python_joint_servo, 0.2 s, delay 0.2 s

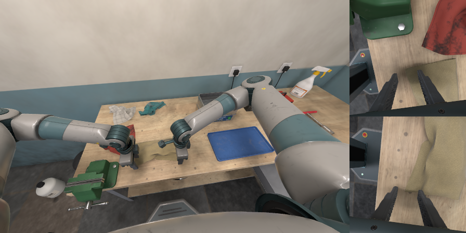R joints 82 24 -112 130 67 -76 20, 390 -72 944, 0 0 -100, 100 0 0, 50. L joints 80 40 -110 134 -116 77 9, 397 164 944, 0 0 -100, 100 1 0, 50. Torso joints 854. Base. Head -8 48. Camera 134 -10 1577, 66 -9 -75, -14 -99 0
right.servo_j([1.425, 0.422, -1.959, 2.266, 1.165, -1.322, 0.346])
right.gripper.move(0.050)
left.servo_j([1.389, 0.691, -1.928, 2.338, -2.018, 1.342, 0.165])
left.gripper.move(0.050)
torso.move(0.854)
base.move(0.000, 0.000, 0.000)
head.move(-0.140, 0.839)

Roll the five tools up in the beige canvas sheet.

right.servo_j([1.464, 0.423, -1.928, 2.235, 1.232, -1.321, 0.299])
left.servo_j([1.423, 0.685, -1.902, 2.329, -1.954, 1.351, 0.138])
left.gripper.move(0.051)
